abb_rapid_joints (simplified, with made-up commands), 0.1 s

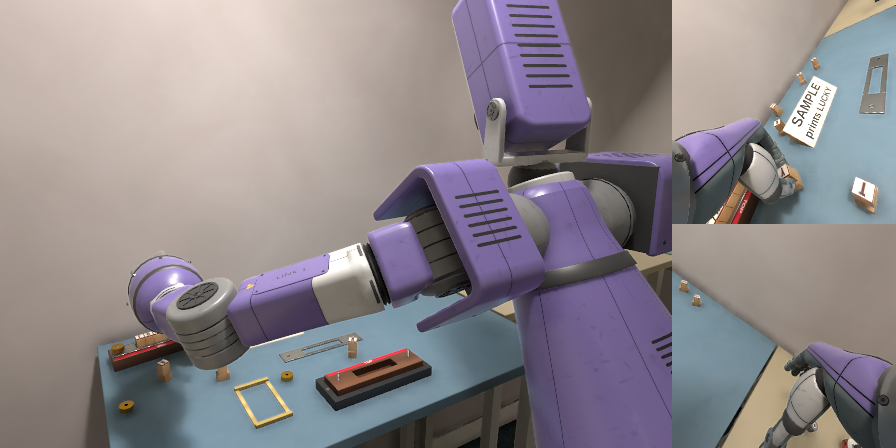R joints 25 81 11 126 -114 71 -144, 450 -351 184, 0 0 -100, 100 0 0, 96, tips 15 -12 123, 21 106 124, 4 106 125, -13 107 122. L joints 78 59 -49 65 96 -59 -47, 579 402 47, 0 0 -100, -78 62 0, 4, tips 15 -33 124, 16 -60 125, 6 -44 67, -10 -40 59. Torso joints 405. Base. Camera -358 575 561, 85 -46 -27, -48 -88 -1
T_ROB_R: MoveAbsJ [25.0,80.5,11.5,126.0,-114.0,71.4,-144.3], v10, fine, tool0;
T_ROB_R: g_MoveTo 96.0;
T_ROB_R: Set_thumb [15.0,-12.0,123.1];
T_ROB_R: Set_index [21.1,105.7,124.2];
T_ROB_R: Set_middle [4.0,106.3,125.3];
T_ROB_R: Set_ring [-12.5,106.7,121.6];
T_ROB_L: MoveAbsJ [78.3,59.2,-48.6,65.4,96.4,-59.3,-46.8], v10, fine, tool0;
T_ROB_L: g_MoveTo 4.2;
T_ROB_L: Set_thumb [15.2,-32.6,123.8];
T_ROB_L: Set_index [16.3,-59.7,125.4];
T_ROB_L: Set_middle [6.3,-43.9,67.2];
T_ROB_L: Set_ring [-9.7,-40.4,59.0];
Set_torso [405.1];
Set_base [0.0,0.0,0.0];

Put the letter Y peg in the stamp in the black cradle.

T_ROB_L: MoveAbsJ [80.8,61.3,-47.5,69.1,96.4,-63.7,-45.0], v300, fine, tool0;
T_ROB_L: g_MoveTo 0.0;
T_ROB_L: Set_thumb [16.9,-43.5,120.7];
T_ROB_L: Set_index [17.7,-49.4,122.2];
T_ROB_L: Set_middle [6.3,-43.9,64.5];
T_ROB_L: Set_ring [-9.7,-41.4,57.3];
